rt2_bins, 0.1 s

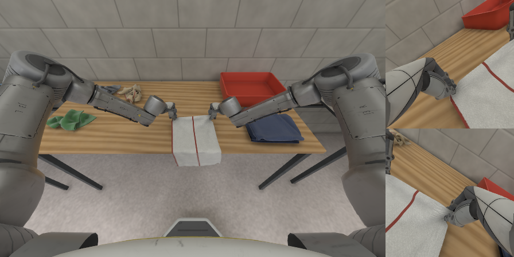R 719 -114 55, 7 15 -99, 99 12 9, 0, tips 18 48 134, 26 57 137, 8 52 136, -11 51 131. L 723 118 55, 6 -14 -99, -99 12 -8, 0, tips 17 -44 135, 25 -54 136, 4 -50 135, -12 -51 131. Base. Head 0 49. Camera 136 0 622, 66 0 -75, 0 -100 0

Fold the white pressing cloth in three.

0 135 128 127 126 129 127 255 128 128 128 128 128 128 128 128 128 128 128 128 135 128 127 129 128 129 254 128 128 128 128 128 128 128 128 128 128 128 128 128 128 128 128 128
